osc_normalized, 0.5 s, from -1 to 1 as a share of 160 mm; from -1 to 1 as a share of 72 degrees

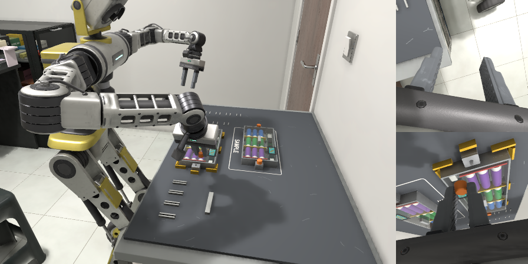R 420 -274 87, 11 52 -85, -98 20 0, 14. L 320 310 96, -18 -25 -95, -82 57 0, 49. Base. Camera 460 -992 516, -6 89 -45, 100 8 1

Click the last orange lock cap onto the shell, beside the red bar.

[-0.080, 0.076, -0.077, 0.000, 0.001, 0.062, 0.99, 0.000, 0.000, 0.000, 0.000, 0.000, 0.000, 0.11, 0.000, 0.000, 0.000]
